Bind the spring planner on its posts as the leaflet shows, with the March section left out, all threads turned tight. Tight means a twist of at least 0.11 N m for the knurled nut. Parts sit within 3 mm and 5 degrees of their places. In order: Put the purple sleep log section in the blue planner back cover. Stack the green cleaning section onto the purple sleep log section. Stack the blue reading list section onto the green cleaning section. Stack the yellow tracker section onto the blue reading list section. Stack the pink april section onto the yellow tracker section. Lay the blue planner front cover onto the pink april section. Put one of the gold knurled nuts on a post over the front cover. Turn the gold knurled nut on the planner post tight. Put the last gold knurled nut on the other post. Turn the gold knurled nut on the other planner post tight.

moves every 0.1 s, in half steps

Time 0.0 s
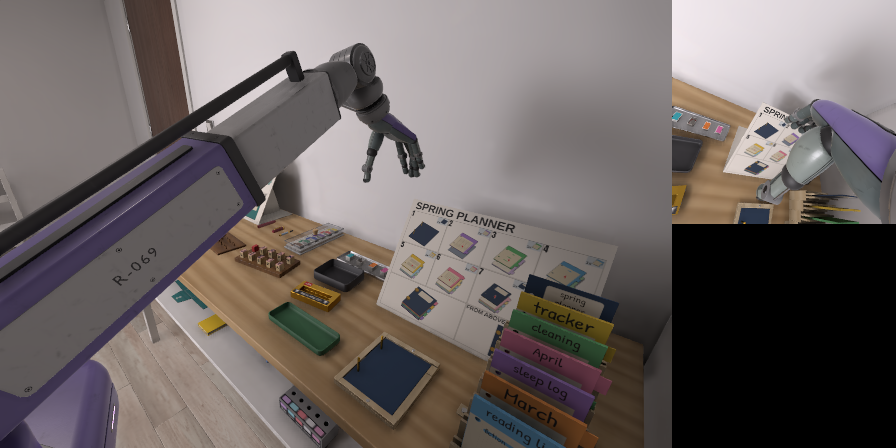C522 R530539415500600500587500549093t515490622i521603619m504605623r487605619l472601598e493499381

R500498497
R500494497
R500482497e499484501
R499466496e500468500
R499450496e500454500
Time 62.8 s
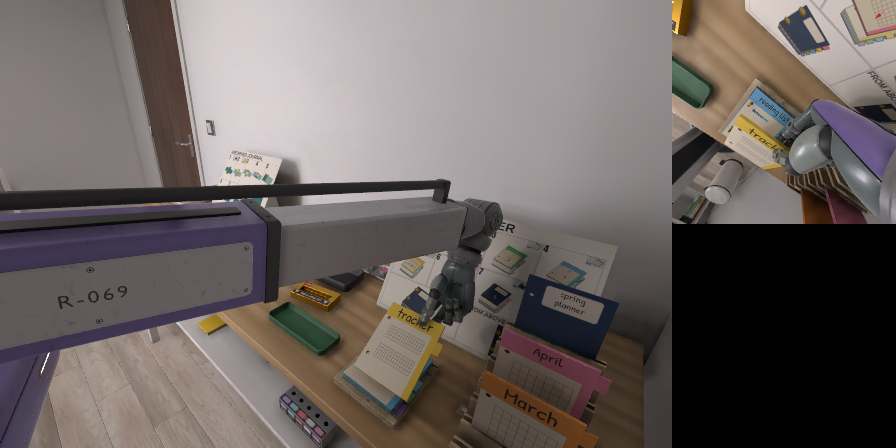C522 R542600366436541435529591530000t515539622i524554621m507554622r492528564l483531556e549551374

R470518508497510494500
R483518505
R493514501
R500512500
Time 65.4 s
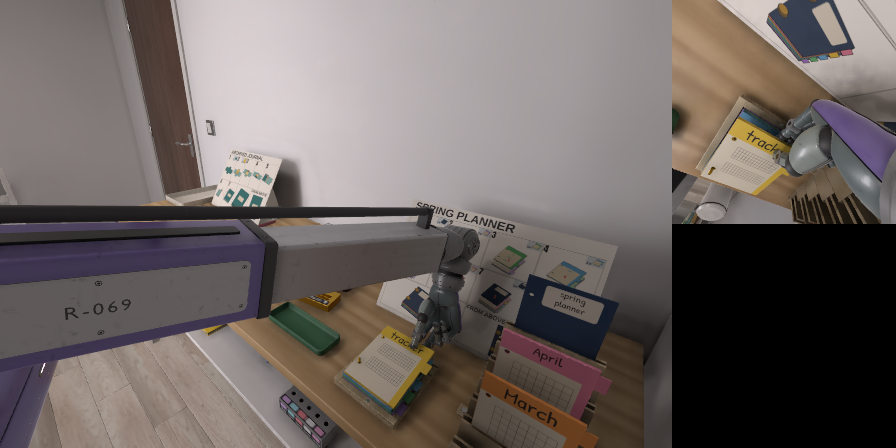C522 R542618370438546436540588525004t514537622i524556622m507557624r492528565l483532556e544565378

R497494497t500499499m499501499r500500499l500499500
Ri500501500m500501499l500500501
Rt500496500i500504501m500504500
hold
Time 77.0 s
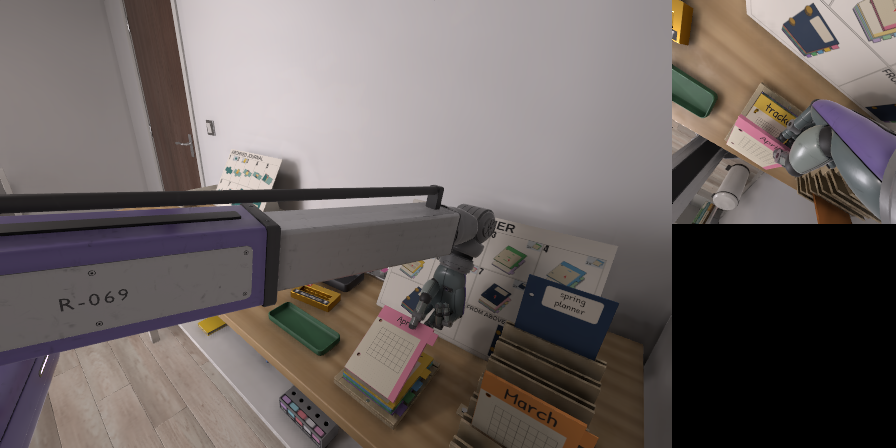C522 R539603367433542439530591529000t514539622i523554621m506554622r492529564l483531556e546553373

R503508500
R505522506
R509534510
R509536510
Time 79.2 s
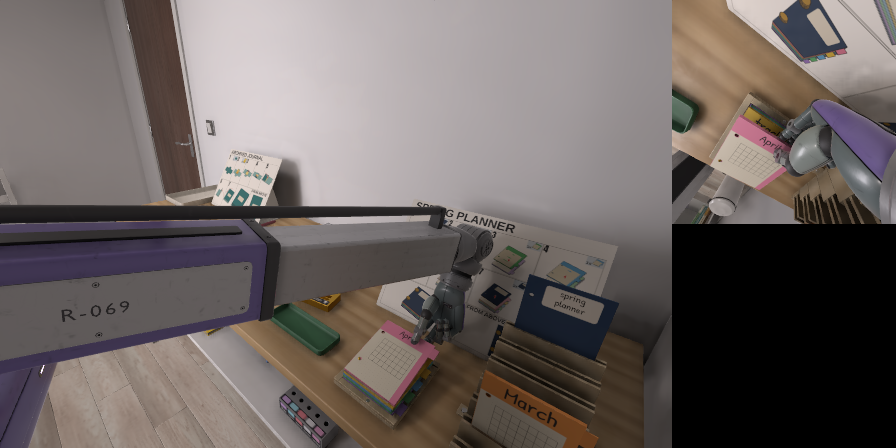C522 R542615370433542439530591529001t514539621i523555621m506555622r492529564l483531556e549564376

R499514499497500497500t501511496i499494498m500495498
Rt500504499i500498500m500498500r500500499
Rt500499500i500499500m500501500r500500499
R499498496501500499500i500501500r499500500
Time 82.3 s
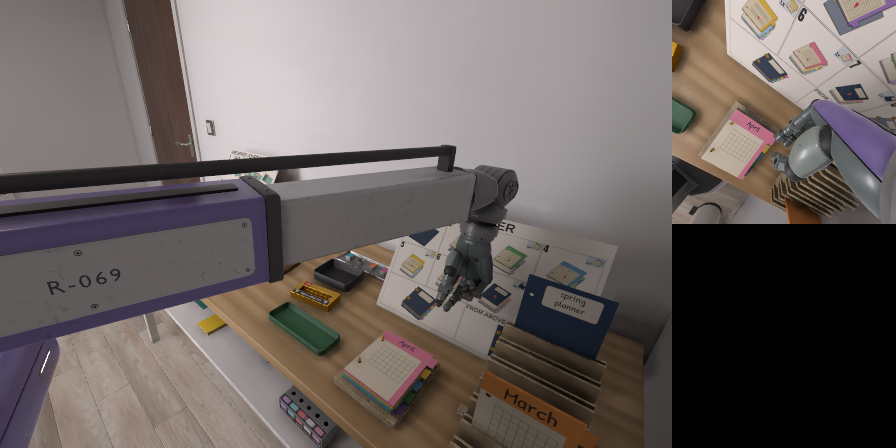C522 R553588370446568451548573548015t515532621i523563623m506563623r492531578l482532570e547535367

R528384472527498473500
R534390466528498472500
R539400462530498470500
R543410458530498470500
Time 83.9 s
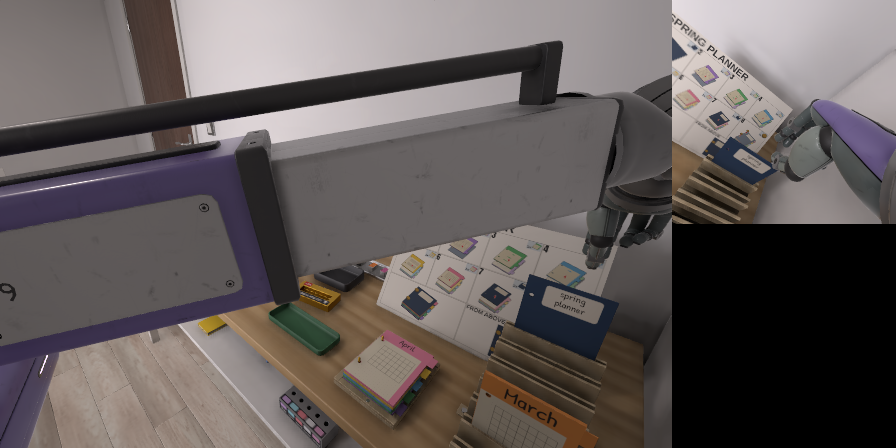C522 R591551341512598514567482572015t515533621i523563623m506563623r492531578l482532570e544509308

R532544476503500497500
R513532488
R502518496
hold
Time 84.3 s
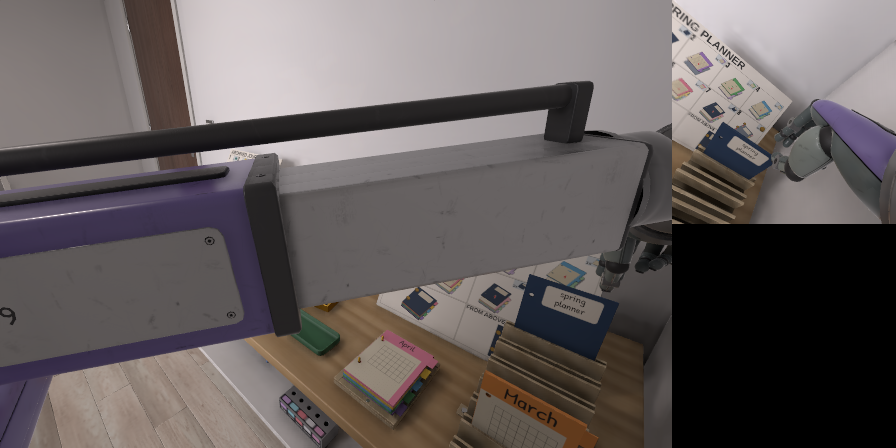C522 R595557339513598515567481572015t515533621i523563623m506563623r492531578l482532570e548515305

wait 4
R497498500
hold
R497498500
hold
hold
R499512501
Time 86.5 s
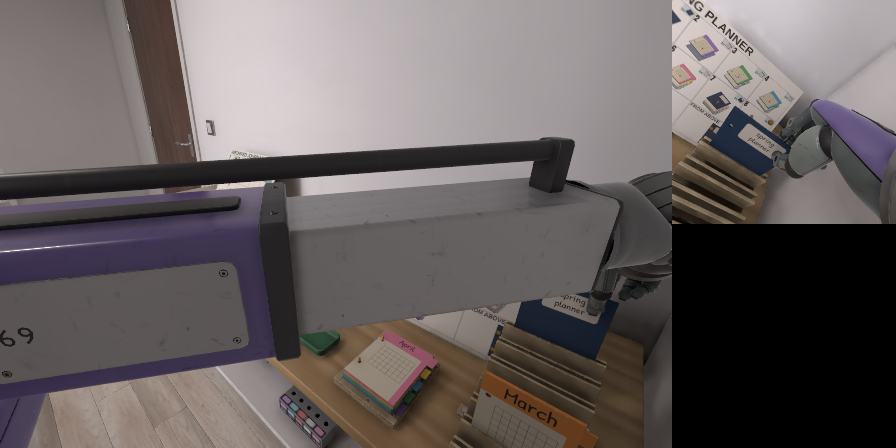C522 R595568340513598514567481572008t515535622i523558622m506559623r492531578l482532570e547525307

Rt500505500i500499500m500495500
R499498499t500505500i500497500m500494500
Rt500505500i500496499
Rt500500499i500496499m500499499
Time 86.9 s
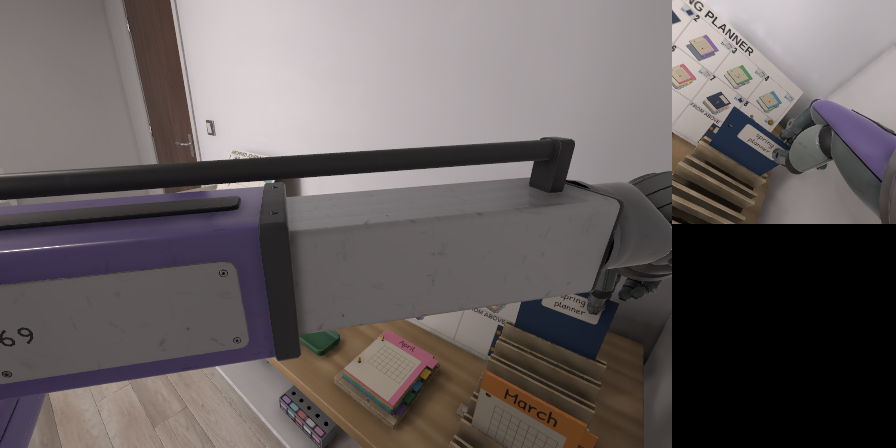C522 R595568340513598514567481572001t515539623i523556621m507554624r492531578l482532570e547525307

Ri500496499
Rt501510496i500498499m499493497l501500499
Rt502519493i499496499m499490496r500499496l501500497
Rt503525489i498493497m499487494l502499496
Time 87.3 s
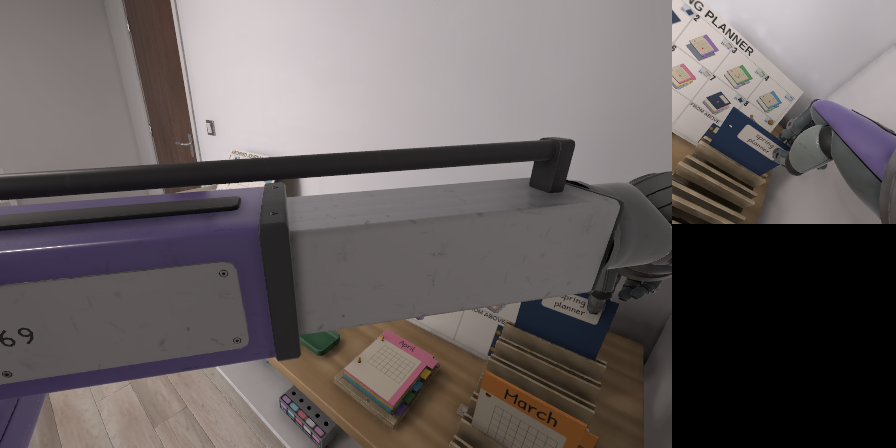C522 R595568340513598514567481572000t515540622i524554621m507553623r492531577l482532569e547525307

Ri498492497r500499496l502499496
Rt503522490r500499496l502500496
Rm496487493r500499496l502500496
Rr500499496l501499496
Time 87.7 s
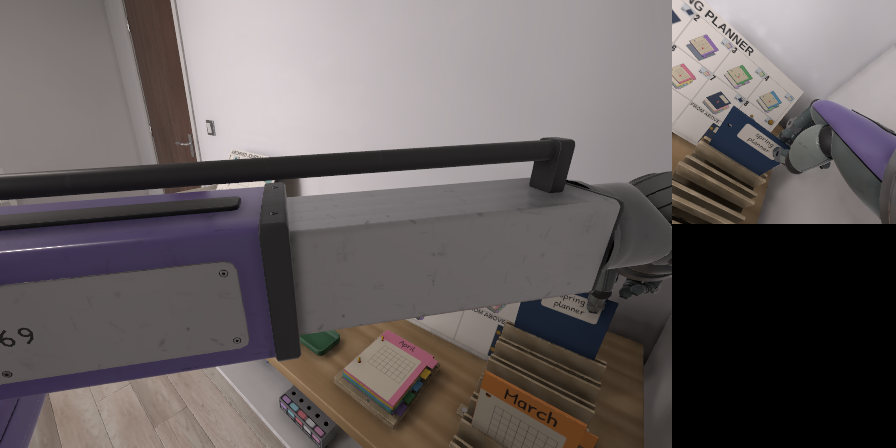C522 R595568340513598514567481572000t515541622i523554621m509553623r492530572l484531563e547525307

Rr500499496l501499496
R499494499
R499478499m496486493r500499496l500500498
R499456499
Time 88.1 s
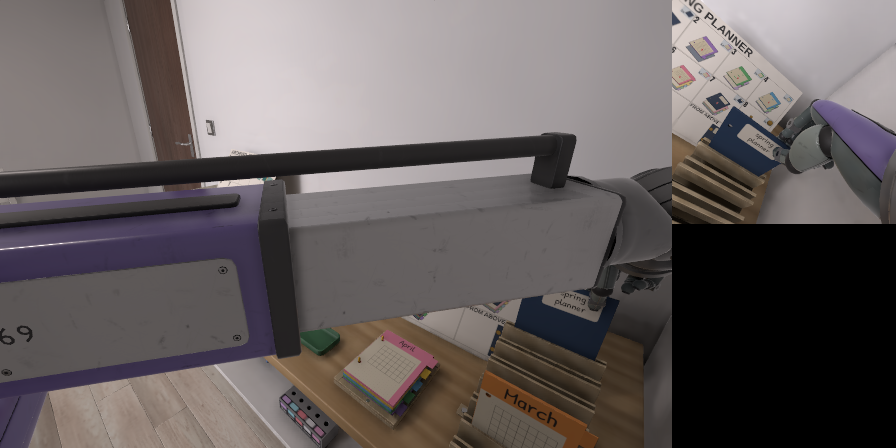C522 R595566340513598514567481572000t515541622i523554621m508553623r492529568l484530559e547524307

R499428499499502501500r500499496l500501498
R499408499498502504500
R497402503494500508500
R493412504488500514500r500500497l500500499
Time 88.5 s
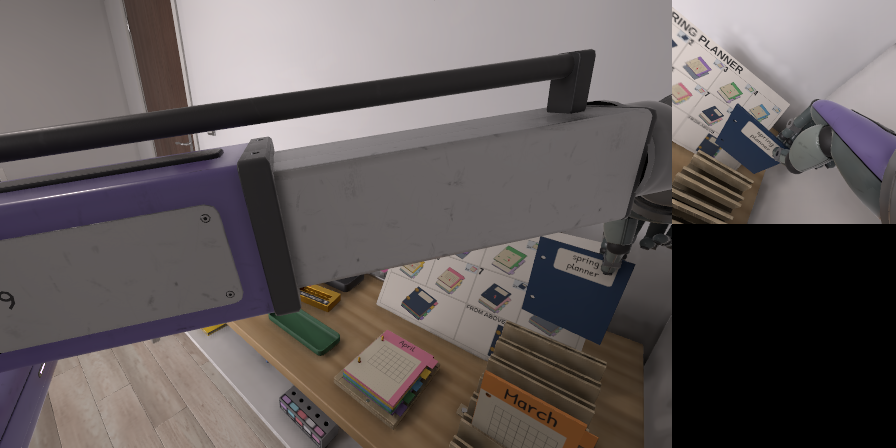C522 R595550340510599511568485572000t516540622i523554621m508552623r492528566l483531557e548510308

R483454510479498519500
R472494517473498524500
R462524524470498527500
R456534526470500530500
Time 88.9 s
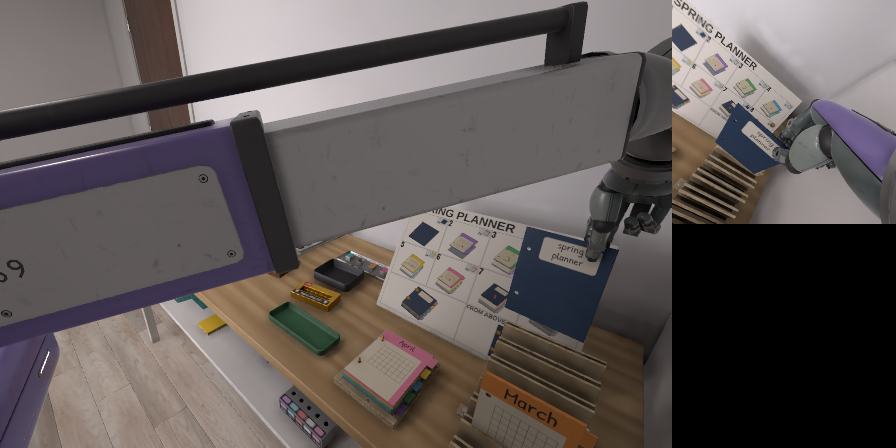C522 R589549343494600494568508573000t516540622i523554621m508552623r492528564l483531556e551502316

R449540527470500530500
R443546530469498531500
R440552533467498530500
R437556535469498528500
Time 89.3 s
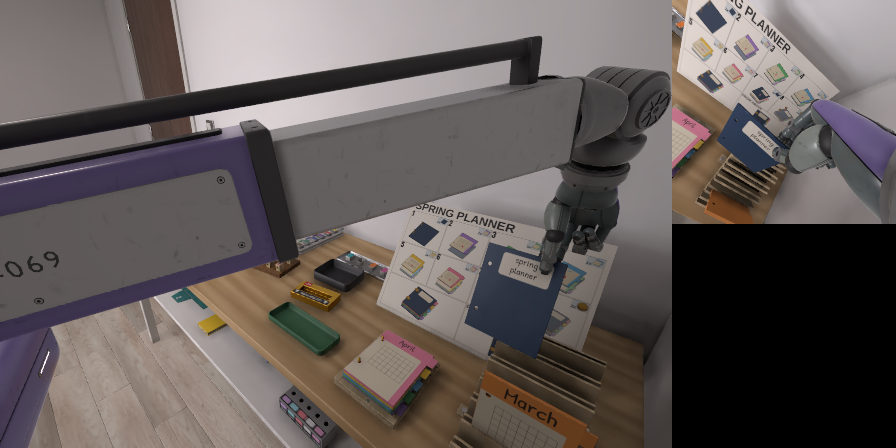C522 R578559349475593474563536569000t516540622i523554621m508552623r492528564l483531556e552505330

R436560534470498530500
R433562534470498530500
R435566535470498530500
R436568534470498530500
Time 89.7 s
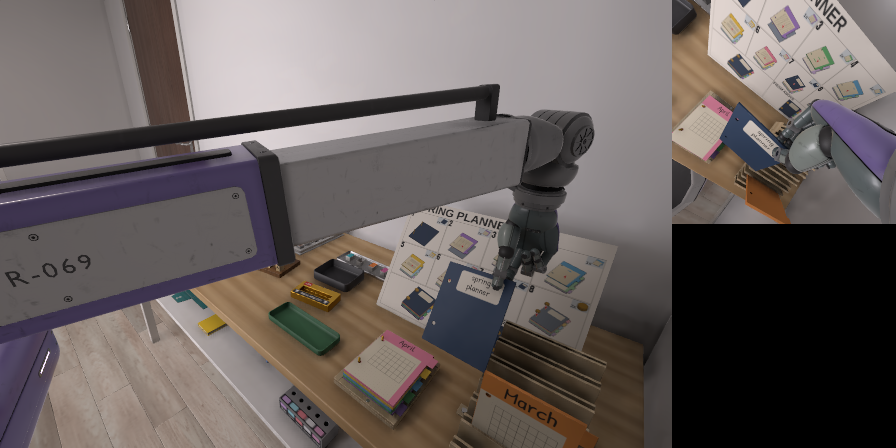C522 R565571355459581457554559560000t516540622i523554621m508552623r492528564l483531556e550514345

R439572531470498530500
R443572530470498530500
R448572526469498528500
R454572523469500528500
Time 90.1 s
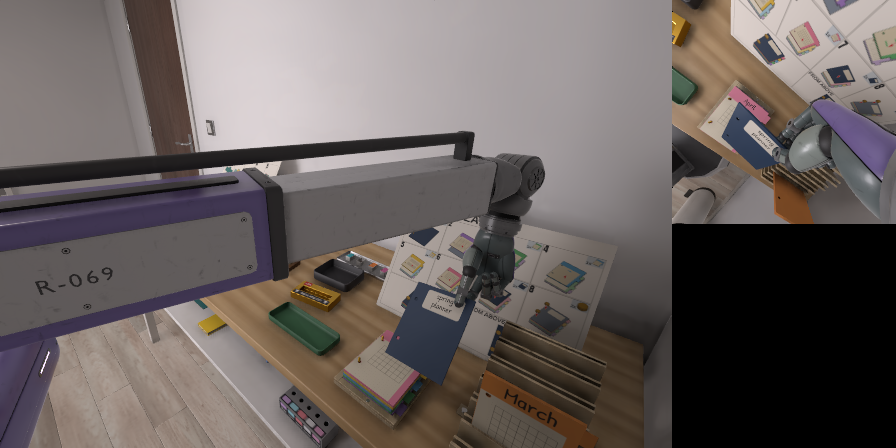C522 R554584360446561442540579547000t516540622i523554621m508551623r492528564l483531556e550529359

R459572521472500528500
R469568517476500524500
R478560512484498518500t501522490i499493498r499501498
R488546505490500509500
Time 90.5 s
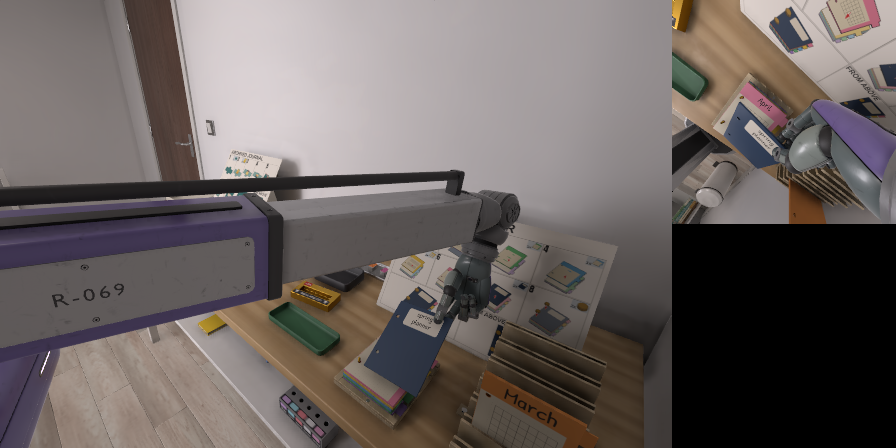C522 R548596363439544434527590534000t516540623i524555621m508551623r492528564l483531556e553546370

R494526500
R497512500
R499502499
hold
hold
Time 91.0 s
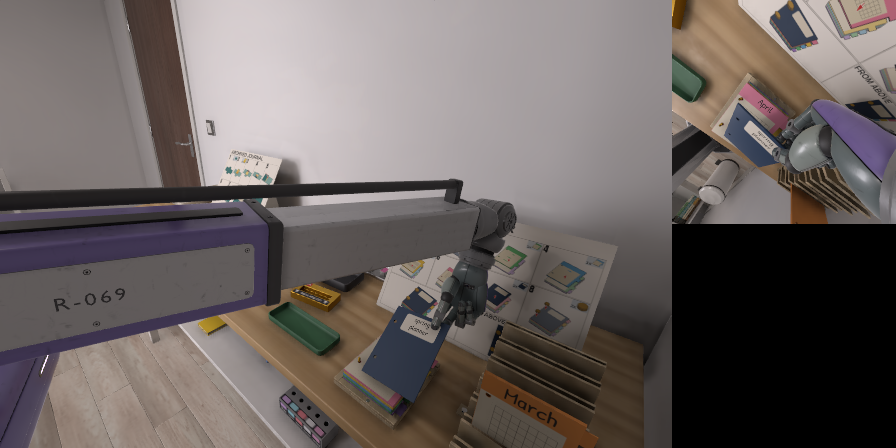C522 R548599363438542434527591533000t516540623i524554621m507551623r492529564l483531556e553550371

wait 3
R500498497
hold
hold
R490496498504498504500
R482496501508496506500
R469498501512496508500
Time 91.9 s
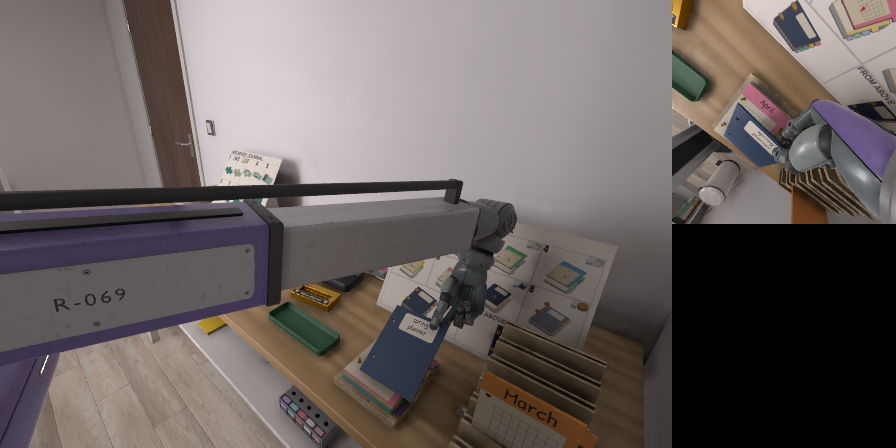C522 R547599363438543434524590535000t516540623i524554621m507551623r492529564l483531556e552550371

R463500504514496509500
R470506503512498508500t500522490
R480508502508498506500
R492508500
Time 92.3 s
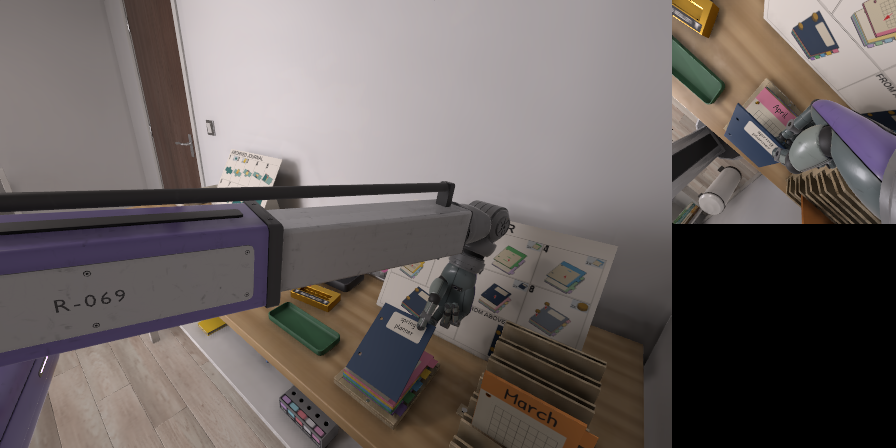C522 R541600364437545436520588543000t516540623i524554621m507551623r492529564l483531556e549551369

hold
hold
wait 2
R499498499501502499500
hold
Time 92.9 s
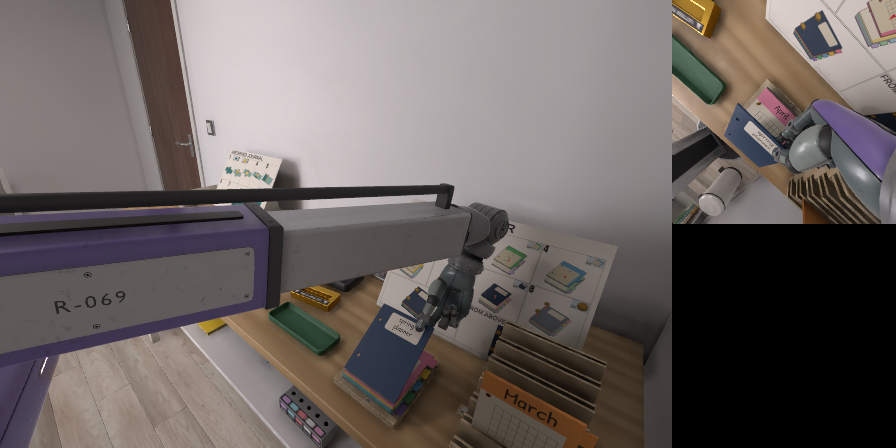C522 R541601364437545437519588543000t516540623i524554621m507551623r492529564l483531556e548551369

R499500499
R500506500
R504520504
R509532510
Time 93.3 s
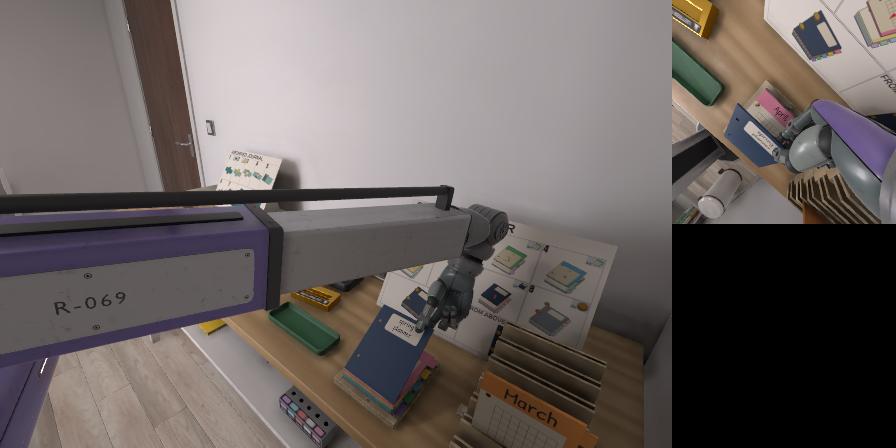C522 R541603365437545437520588543000t516540623i524554621m507551623r492529564l483531556e549552369

R512540513499500499500
R511542512497500497500
R507534507496500496500
R506526503497500494500
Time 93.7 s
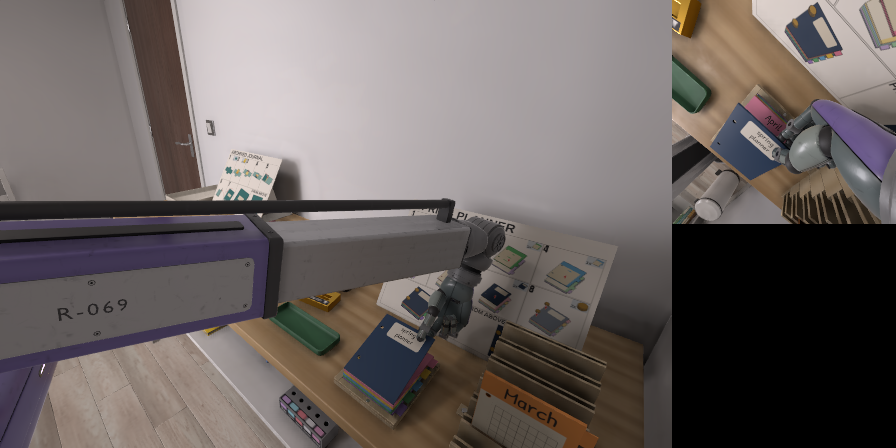C522 R543610367437545436521589542000t516540623i524554621m508551623r492529564l483531556e551559372

R504520502497500494500
R501518501
R500512500497500497500
hold
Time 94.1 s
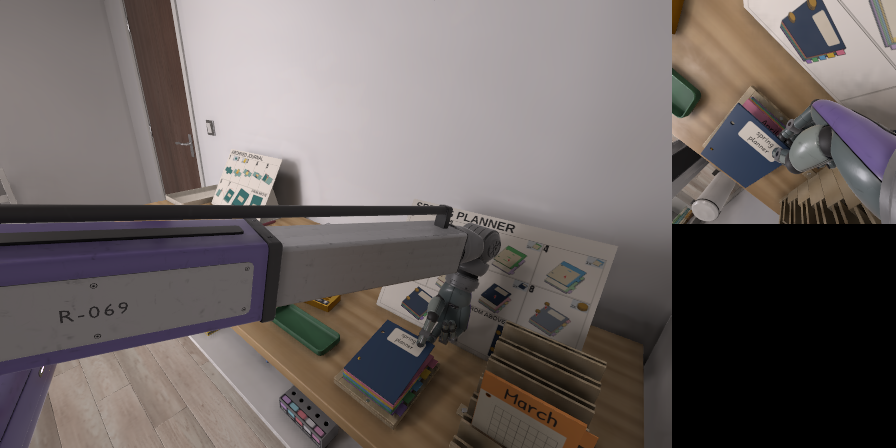C522 R544614368438545435523589540000t516540623i524555621m508552623r492529564l483531556e550562374

R500500497
hold
Ri498493498m497486492
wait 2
R497500500499500496500
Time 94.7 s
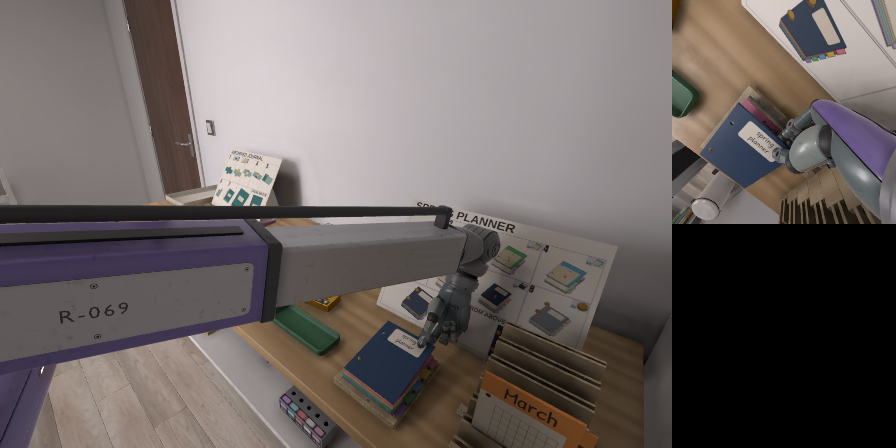C522 R544614368438545435523589539000t515540623i524555621m507552623r492529564l483531556e550563374

R499504501495498491500
R499506501493498490500
R499504499493500490500t500516493i499495498m498490494r500500499
R497502497496500493500t500506498i500498499m499496498r500500499
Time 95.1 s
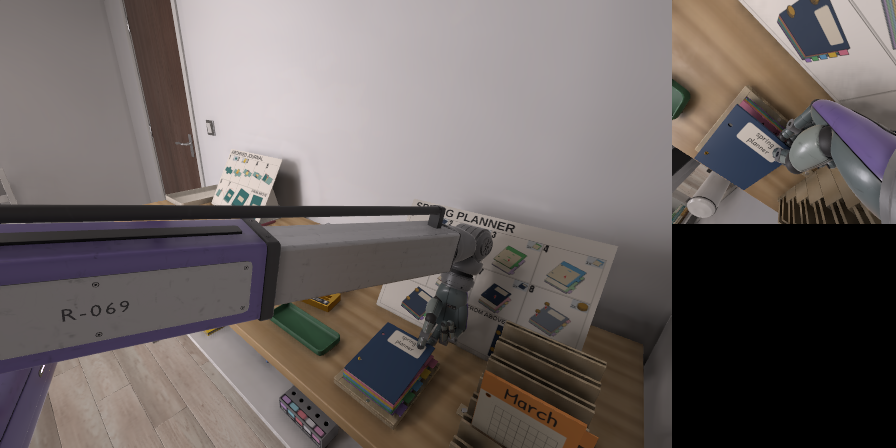C522 R544616368441545433528589535000t515540623i524555621m506553624r492529564l483531556e548563376

R497498497t500499500i500501500m501500500r499500500
Rm501500500r499500500
R499494499t500499500i500501500m500500499r500500499
R499496499500500500500t500499500m500500499r500500499
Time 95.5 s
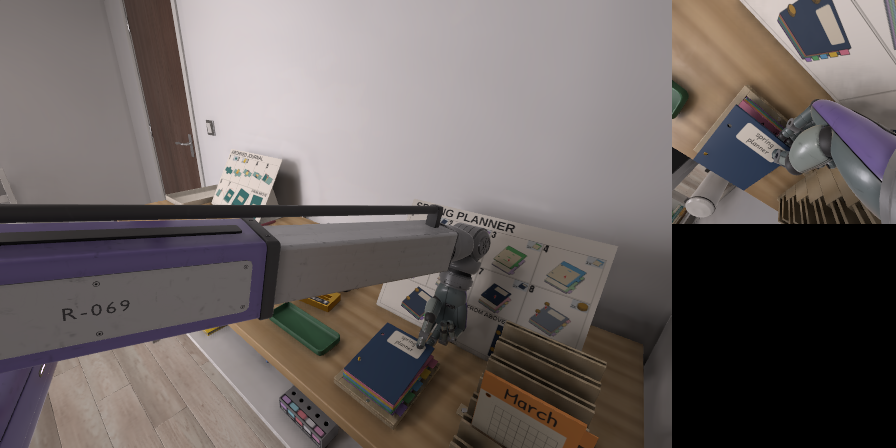C522 R544615368442545432529589535003t515538623i524557622m507555624r492528564l483531556e547563376

Rt500497500i500503501m500502499
Rt500494499i500506501m500508499r500500503l500500503
Rt500495499i500505501m499508499r500501506l500500509
Rt500498499i500502500m499505499l500500506
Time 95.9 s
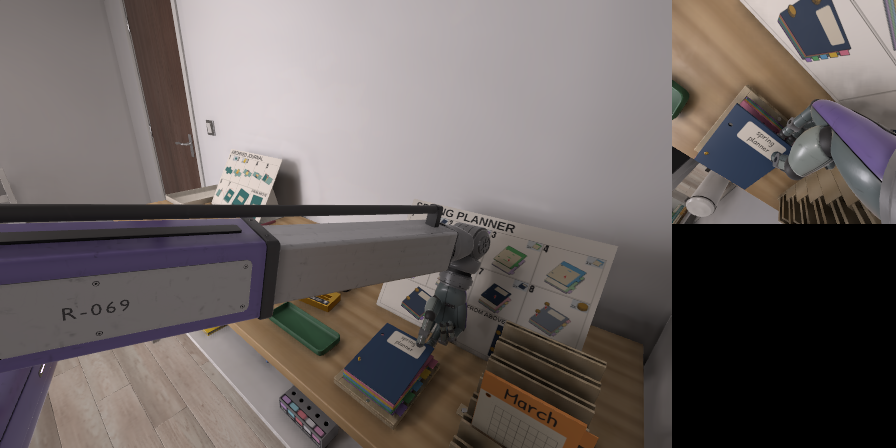C522 R544615368442545432529589535012t515533622i524561622m507559622r492529569l482530561e547563376

R500498497r499502509l500501509
R507498499503500497500i500502500m500504501
R517498501506500495500t500498500i500505501m500507502r499502506
R524496503514500495500t500497500i500506501m499508502r500501503l500501502
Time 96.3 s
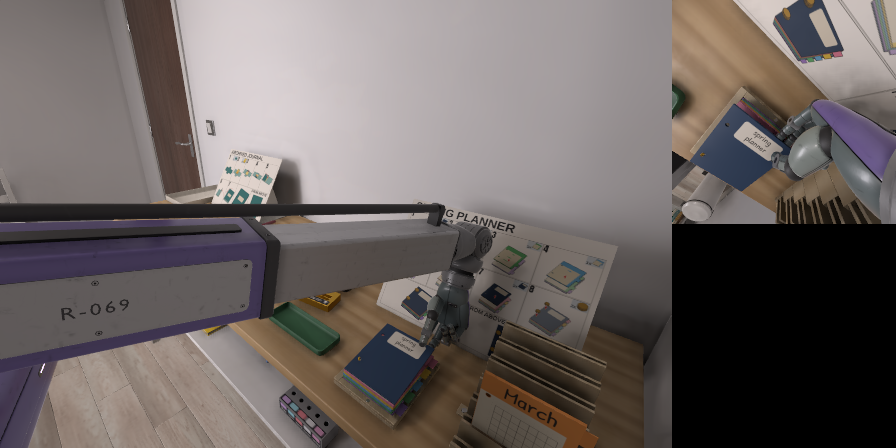C522 R546615368443548433531588537014t515532622i524561622m506561622r491531577l482531568e548562376

R530494503517500495500i500506501m499509502l500501502
R534484504519500494500t500495500i500510501m500511501l500501502
R528472507517498490500t500498500i500504500m500504500l500501502
R498466518515498489500t500495500i500503500m501502499
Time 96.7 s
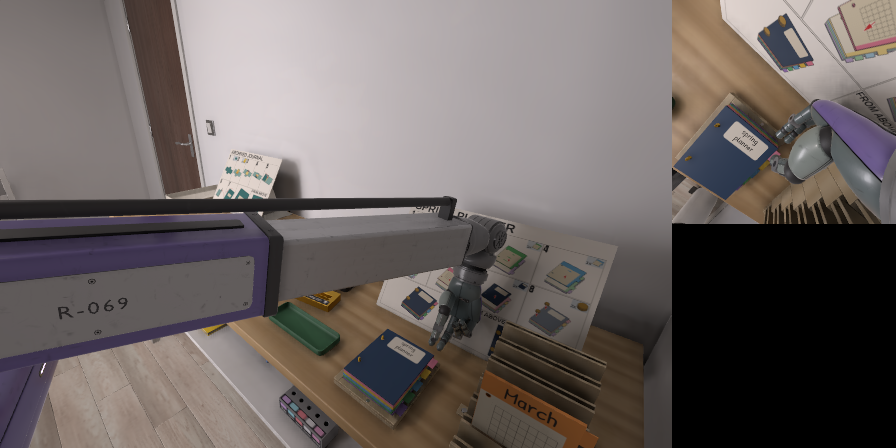C522 R552612370446558439534581547027t515528622i524569623m506571623r491531578l482532570e551558373

R457466531513496491500t500495501i500503500m500501500
R420470551515494489500t500495500i500503500
R399476562519494488500m500501500
R385482572519494488500
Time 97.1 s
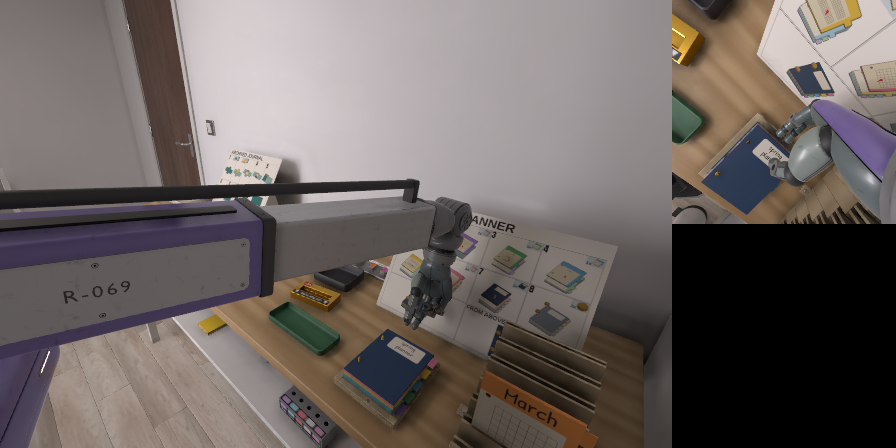C522 R537608380452568444538574556034t514523622i524572623m506572623r491531578l482532570e536551376

R382486572519492491500
R379488578519492491500
R380488576516494491500
R380490576515496492500
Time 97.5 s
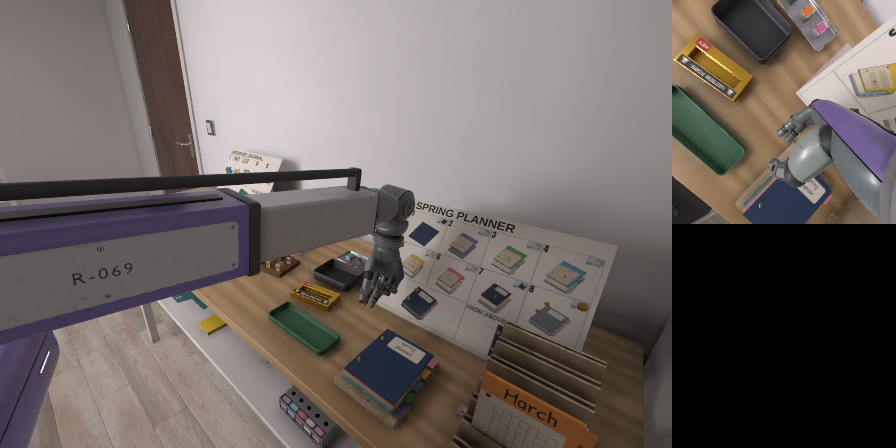C522 R515606396460576449540565565034t514523622i524572623m506572623r491531578l482532570e512548382

R377492576515496492500
R377494576515496492500
R380494576515496492500
R382494575514494495500
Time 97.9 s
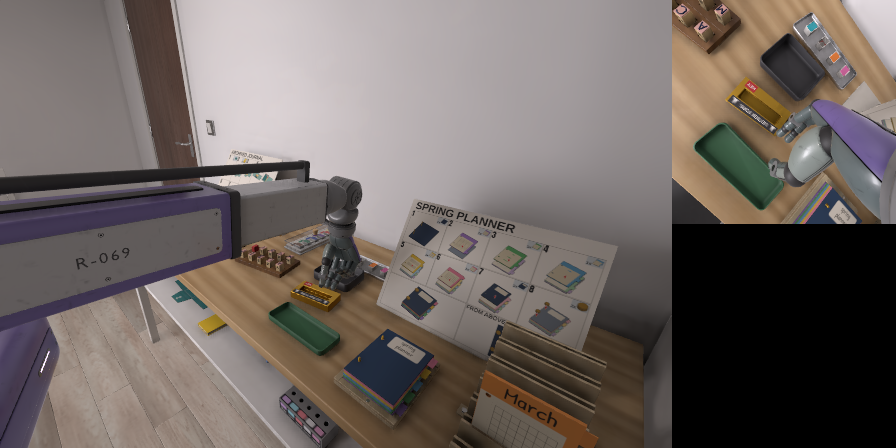C522 R493606411466582455541556572034t514523622i524572623m506572623r491531578l482532570e489546391

R382494575514494495500
R380496576513496494500
R380496576513496494500
R382498575513496494500
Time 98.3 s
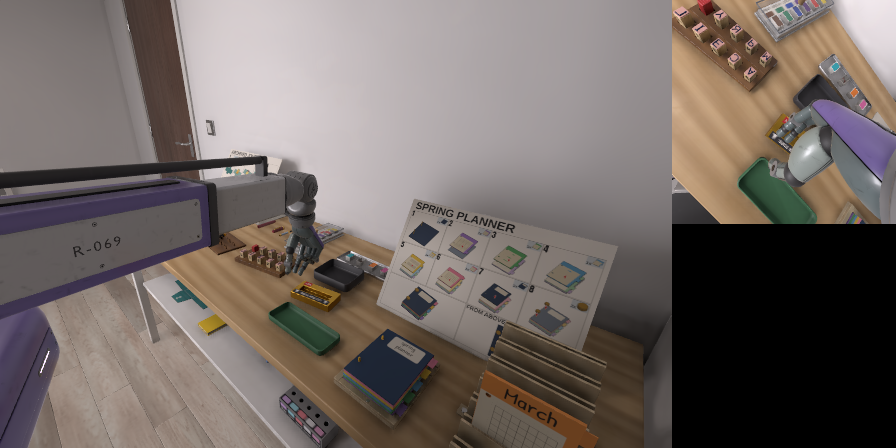C522 R470605426471587460541549577034t514523622i524572623m506572623r491531578l482532570e468545399

R382498575513496494500
R380500576513496494500
R380500576513496494500
R380500576514496495500
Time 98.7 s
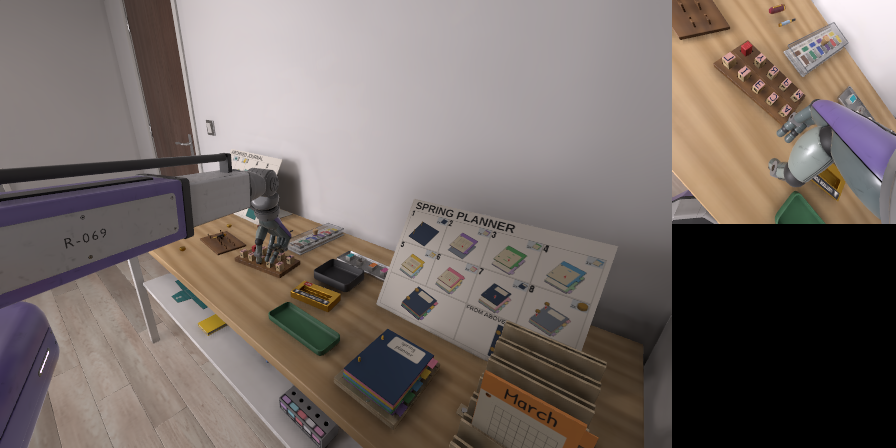C522 R448606441477591466541541582034t514523622i524572623m506572623r491531578l482532570e447546408

R380500576514496495500
R380500576513494494500
R383500577515494492500
R382502578515494492500
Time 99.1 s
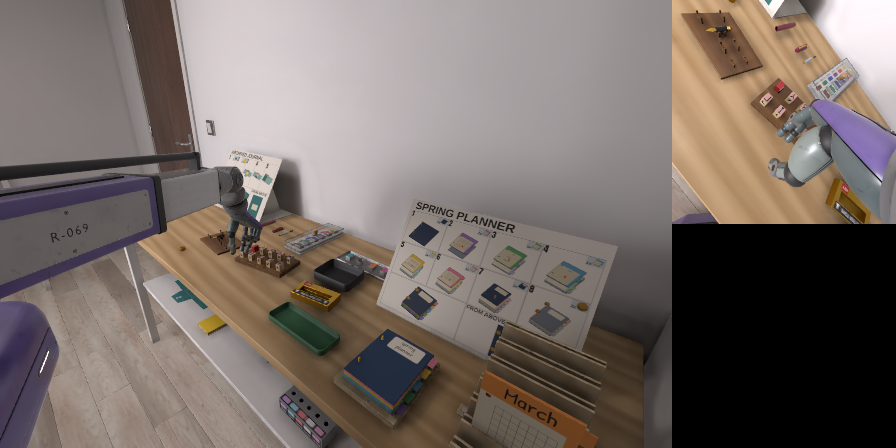C522 R426606456482595474539531587034t514523622i524572623m506572623r491531578l482532570e426547418

R380504576515496492500
R380504576515496492500
R382504575516494494500
R382506575517494492500
